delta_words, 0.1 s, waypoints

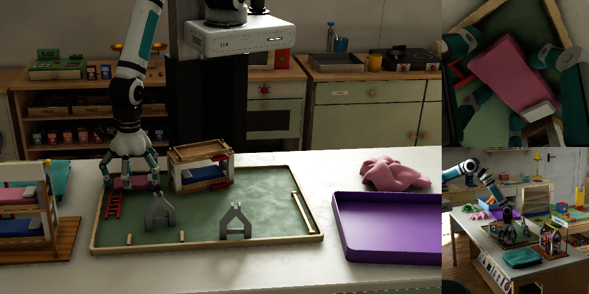R -234 672 1197, 0 100 0, 98 0 17, 113, tips 0 -68 147, 36 -12 147, 38 52 147, -35 48 147, -36 -12 147. Base. Camera 703, 0 43 90, 100 0 0

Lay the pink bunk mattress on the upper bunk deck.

R right 0 tipaway 0 close 24t500513500i495502496m492489499r509488499l504502496 B500500500
